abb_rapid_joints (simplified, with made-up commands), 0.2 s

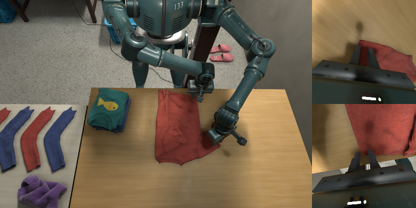R joints 98 -18 -109 69 -74 72 -96, 384 173 51, -1 1 -100, 0 -100 -1, 25. L joints 91 32 -102 68 -97 75 -113, 612 248 50, 18 11 -98, 49 -87 -1, 23. Torso joints 332. Base. Camera 817 -41 859, -43 2 -90, 0 100 2
T_ROB_R: MoveAbsJ [98.1,-18.2,-108.8,69.5,-74.3,72.4,-96.0], v10, fine, tool0;
T_ROB_R: g_MoveTo 25.3;
T_ROB_L: MoveAbsJ [90.7,32.3,-101.9,68.0,-96.7,75.0,-113.2], v10, fine, tool0;
T_ROB_L: g_MoveTo 23.4;
Set_torso [332.0];
Set_base [0.0,0.0,0.0];

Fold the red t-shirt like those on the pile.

T_ROB_R: MoveAbsJ [97.0,-18.8,-109.8,68.7,-74.9,71.7,-96.1], v60, fine, tool0;
T_ROB_L: MoveAbsJ [89.3,32.1,-102.2,67.5,-97.3,73.7,-113.1], v80, fine, tool0;
Set_base [-0.1,-0.1,0.0];
